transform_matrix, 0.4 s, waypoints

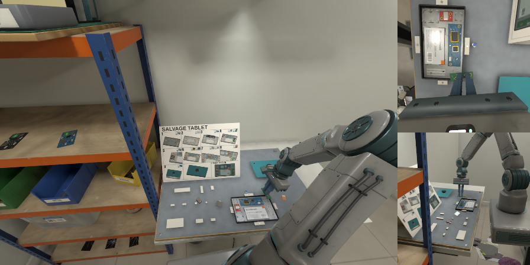R 374 -253 59, 0 20 -98, 100 5 1, 8. Base. Camera 9 136 731, 79 -12 -61, -16 -99 0
matrix: -0.046 0.999 -0.002 0.374 0.979 0.045 0.200 -0.253 0.200 0.008 -0.980 0.059; gripper: 0.008
base: 0.000 0.000 0.000

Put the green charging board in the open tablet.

matrix: 0.065 0.998 0.016 0.303 0.977 -0.067 0.200 -0.245 0.201 0.003 -0.980 0.050; gripper: 0.005
